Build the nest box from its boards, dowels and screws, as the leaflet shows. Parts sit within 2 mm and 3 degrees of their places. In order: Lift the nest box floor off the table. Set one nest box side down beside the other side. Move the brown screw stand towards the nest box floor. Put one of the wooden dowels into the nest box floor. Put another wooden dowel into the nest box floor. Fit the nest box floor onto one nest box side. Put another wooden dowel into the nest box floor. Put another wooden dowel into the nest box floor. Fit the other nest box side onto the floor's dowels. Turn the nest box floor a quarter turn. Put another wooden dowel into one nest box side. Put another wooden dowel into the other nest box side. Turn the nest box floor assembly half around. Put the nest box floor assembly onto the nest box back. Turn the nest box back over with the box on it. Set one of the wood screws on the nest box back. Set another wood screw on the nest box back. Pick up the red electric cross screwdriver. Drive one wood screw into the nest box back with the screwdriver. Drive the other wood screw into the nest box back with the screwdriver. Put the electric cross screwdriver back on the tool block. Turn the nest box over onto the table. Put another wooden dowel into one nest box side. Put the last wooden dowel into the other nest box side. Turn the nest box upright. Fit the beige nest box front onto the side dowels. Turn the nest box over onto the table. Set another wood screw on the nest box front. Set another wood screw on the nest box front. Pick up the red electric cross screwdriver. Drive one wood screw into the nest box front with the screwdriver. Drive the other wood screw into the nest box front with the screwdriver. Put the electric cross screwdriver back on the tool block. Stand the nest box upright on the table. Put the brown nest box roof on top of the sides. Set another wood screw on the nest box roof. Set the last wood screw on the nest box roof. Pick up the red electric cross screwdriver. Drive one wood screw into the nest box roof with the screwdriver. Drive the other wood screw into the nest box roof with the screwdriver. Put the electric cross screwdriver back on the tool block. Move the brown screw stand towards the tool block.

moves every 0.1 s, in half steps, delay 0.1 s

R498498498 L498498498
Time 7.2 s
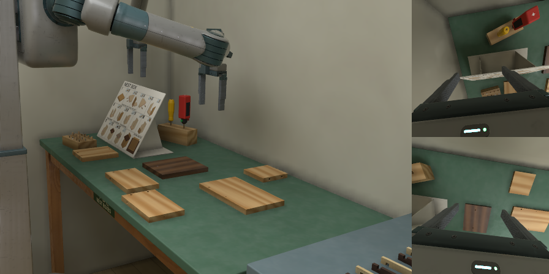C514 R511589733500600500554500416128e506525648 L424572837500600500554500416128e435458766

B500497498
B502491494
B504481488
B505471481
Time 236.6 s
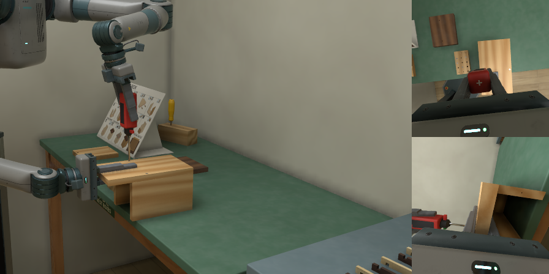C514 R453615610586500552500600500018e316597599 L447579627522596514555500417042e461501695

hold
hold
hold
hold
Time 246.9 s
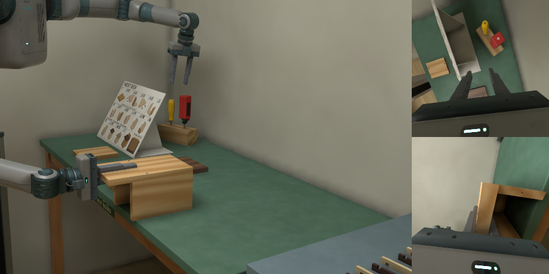C514 R453615611584500554500600500018e316597598 L476573776486598513594509533047e414495810

L473524330488548501496
L473528330488548501500
L473534332490548500496e573518443
L473538334490548500500e581518431
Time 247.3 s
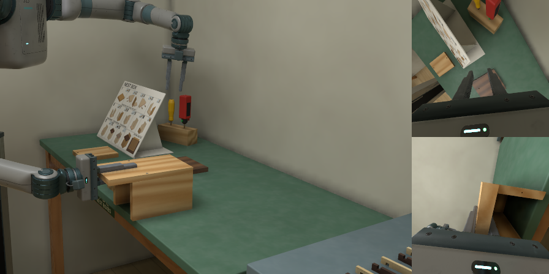C514 R453615611584500554500600500018e316597598 L472577749489599510599511505039e424498803

Re503502505 L473540334489546498497
L474544336489546498500
R498484500 L474548338489546498496
R498458500 L475554340491546498500
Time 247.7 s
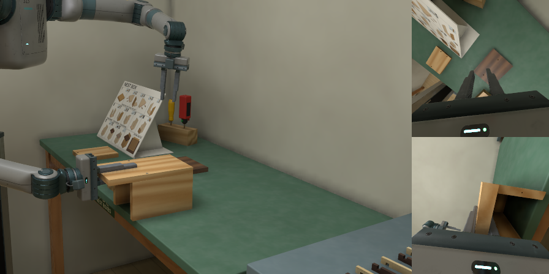C514 R453615611584500553500600500018e316597598 L468584722492599508597509478032e438502789

R499434494508500500500e492496483 L475558342491546498497
R504422483529498510500e497496470 L474562344491548498500
R508432470549498520500e508498461 L474568346491548498496
R511448459566498530500e515500456 L475574350493548497500
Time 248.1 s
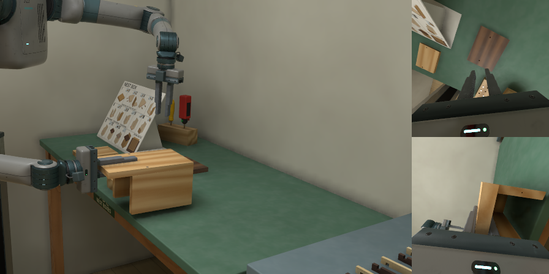C514 R453607609584501554494600507018e314596592 L465594697494600505588508453025e449510771

R514466452574500537500e517502457 L478584355493548495496
R516482451577500542500e518502461 L478594362493548495500
R514496454579500544500e519502465 L481602375493548495500
R511506459579500544500e518500469 L483610397493546495500
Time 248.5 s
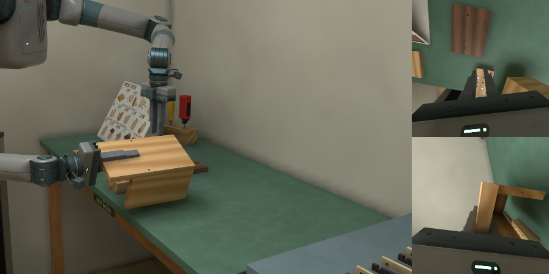C514 R456603602584500554472585544018e317596584 L461608674497600503573505431021e456520751

R508516461579502544500e515500474 L487612425495540495500
R505524466580502546500e513500477 L492602455495530495500
R502530473580502546500e512500481 L495582479
R500536480580500546500e513500483 L497548495
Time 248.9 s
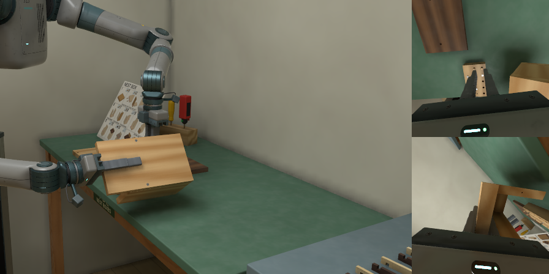C514 R457607595585499553454549574018e318596579 L460626661499600501556502417021e456531740

R497540484580500546500e511500485 L496522501498504498500
R492542490582500545500e508500488
R487544495582500545500e504498491
R484546502582500545500e503498493 L498498502
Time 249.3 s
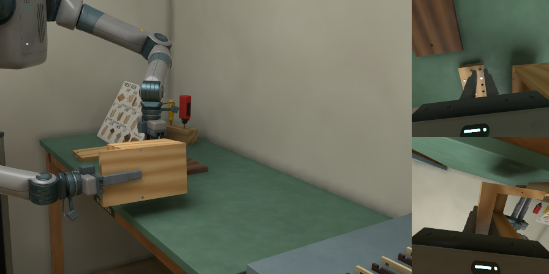C514 R457614593585499553447499585018e319595575 L460630661500600500554500416021e455532740

R481548506580498546500e501498496
R478548511580498546500e500500498
R473548518580498546500e496498499
R470546523582498545500e492498502
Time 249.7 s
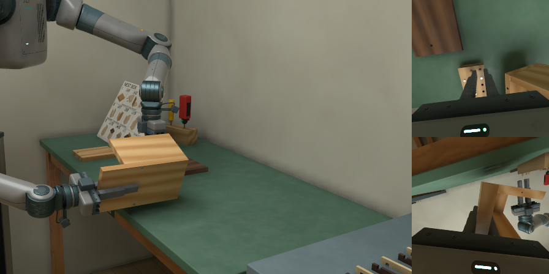C514 R454623593585499553454450573018e318594574 L460630661500600500554500416021e455532740

R467544528582498545500e490498502
R464542531580498546500e490498502
R463540535580498546500e488496501
R463540535577498544500e490496502
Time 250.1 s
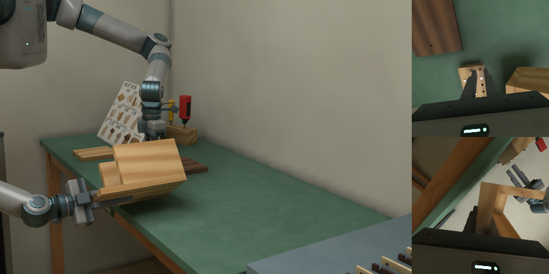C514 R449631597585500552474413542018e315594574 L460630661500600500554500416021e455532740

R465540534572498539500e495500507
R472542529558496530500e505504511
R479542523541498520500e511506514
R487542515523498509500e520510518
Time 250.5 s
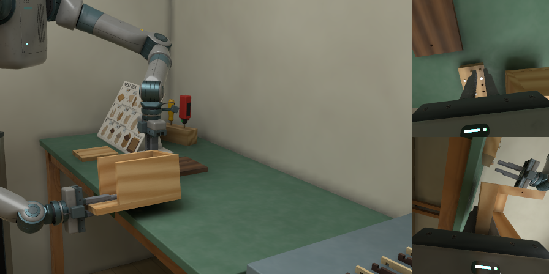C514 R444639602585500552496400506018e315594575 L460630661500600500554500416021e455532740

R493536508e523510520
R497522503e520508514
Re513504512
R498498502503500495500e506502509
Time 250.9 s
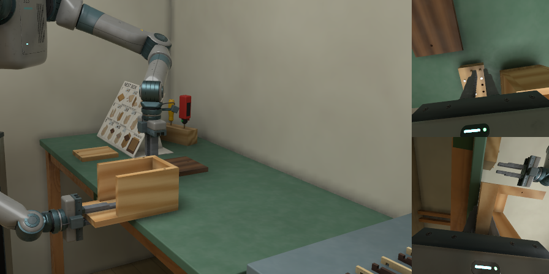C514 R443645604585501553500400501018e317595576 L460630661500600500554500416021e455532740

Re505500505
Re503502505
Re503502505
Re503502505
Re503502505
Re503502505
Re503502505 L499500504
Re503502505
Re503502505
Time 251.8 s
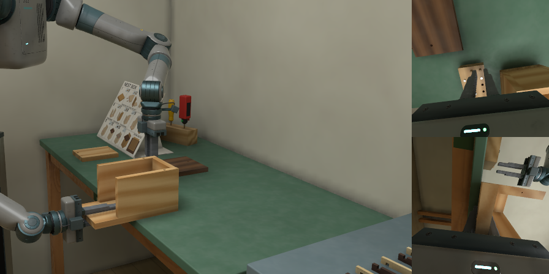C514 R443645604585500553500400500018e317595576 L460630661500600500554500416021e455532740

Re503502505
Re503502505
Re503502505
Re503502505
Re503502505
Re503502505
Re503502505 L498506502
Re503502505 L498518502
Re503502505 L498528502
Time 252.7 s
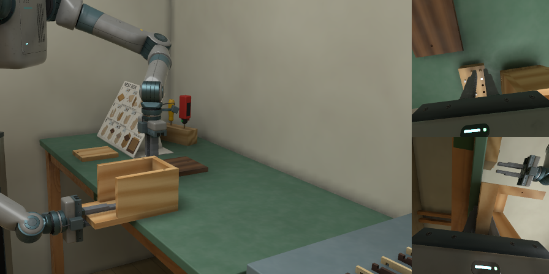C514 R443645604585500553500400500018e317595576 L460631661500600500554500416021e455532740

Re503502505 L496532501
Re503502505 L496526501
Re503502505
Re503502505
